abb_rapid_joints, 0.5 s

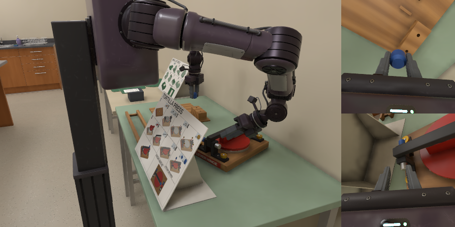R joints 78 31 -115 74 -58 51 -141, 399 -87 956, -56 55 -61, 82 28 -50, 31. L joints 66 61 -79 79 -78 -9 39, 494 400 967, 0 0 -100, 92 40 0, 30. Torso joints 876. Base. Camera -99 -824 1396, 32 87 -37, 94 -35 -2
T_ROB_R: MoveAbsJ [78.5,30.6,-115.0,73.6,-58.2,50.8,-141.4], vmax, fine, tool0;
T_ROB_R: g_MoveTo 31.3;
T_ROB_L: MoveAbsJ [66.5,60.9,-79.3,79.2,-77.7,-9.5,39.5], vmax, fine, tool0;
T_ROB_L: g_MoveTo 30.4;
Set_torso [875.7];
Set_base [0.0,0.0,0.0];

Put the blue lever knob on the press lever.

T_ROB_R: MoveAbsJ [78.4,30.6,-114.9,73.7,-58.1,50.6,-141.3], vmax, fine, tool0;
T_ROB_L: MoveAbsJ [77.7,45.2,-93.8,81.2,-76.0,-6.7,85.3], vmax, fine, tool0;
T_ROB_L: g_MoveTo 0.0;
Set_torso [876.7];
Set_base [0.0,0.1,0.0];
